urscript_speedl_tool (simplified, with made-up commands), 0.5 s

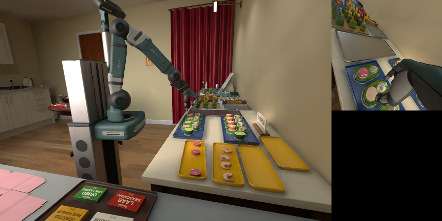R 152 228 990, -1 100 8, 98 0 20, 28, tips 15 17 124, 15 76 125, 7 44 74. Base. Camera 314, -1 23 97, 100 4 0

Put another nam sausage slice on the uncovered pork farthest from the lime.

speedl(in_tool([-0.225, -0.031, -0.038, -0.04, -0.02, 0.53]), a=5)
rq_move(181)
set_thumb([0.000, 0.000, 0.000])
set_index([0.000, 0.000, 0.000])
set_middle([0.000, 0.000, 0.000])
set_base([0.000, 0.000, 0.000])
